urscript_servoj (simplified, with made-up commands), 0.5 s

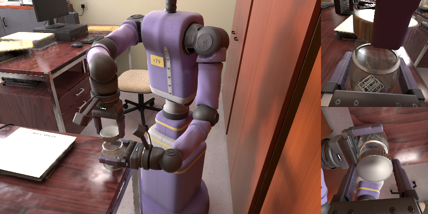R joints 90 -11 -73 49 -109 98 -148, 427 82 115, 0 0 -100, 43 -91 0, 55. L joints 20 12 1 77 102 -67 89, 432 74 46, 45 -89 1, -89 -45 0, 68. Torso joints 268. Camera 724 496 474, -67 -55 -50, -63 77 1
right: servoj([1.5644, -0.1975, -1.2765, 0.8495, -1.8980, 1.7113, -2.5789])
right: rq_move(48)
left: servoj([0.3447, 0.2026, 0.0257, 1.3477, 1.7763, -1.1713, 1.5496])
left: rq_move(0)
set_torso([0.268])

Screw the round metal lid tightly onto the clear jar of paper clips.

right: servoj([1.5676, -0.2126, -1.2776, 0.8253, -1.8956, 1.7033, -2.6131])
right: rq_move(85)
